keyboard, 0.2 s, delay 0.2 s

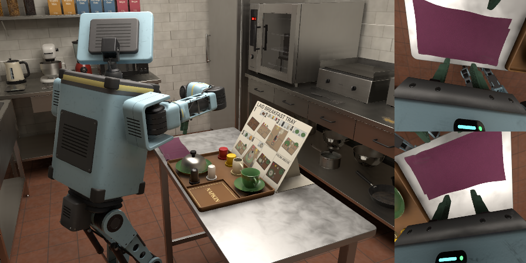R -89 645 1693, -15 99 -5, -29 0 96, 48. L -207 645 1654, 14 99 4, 29 -1 -96, 48. Base. Camera 742, -1 36 93, 100 3 0

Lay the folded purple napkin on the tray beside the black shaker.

R> w1 L> q1
